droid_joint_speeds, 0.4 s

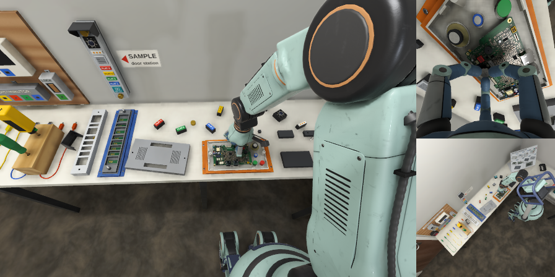R joints -13 26 119 -10 23 -95, 402 87 32, 5 -2 -100, -44 90 -5, 14, tips 0 -17 132, 12 7 133, -13 7 132. Torso joints 249. Base. Camera 42 209 682, 52 -1 -85, -1 -100 0

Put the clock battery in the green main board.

[0.01, 0.04, 0.00, 0.02, -0.05, -0.30, 1.00, 0.000, 0.000, 0.000, 0.000, 0.000, 0.000, 0.000, 0.000, 0.000, 0.000, 0.000, 0.000, 0.000]
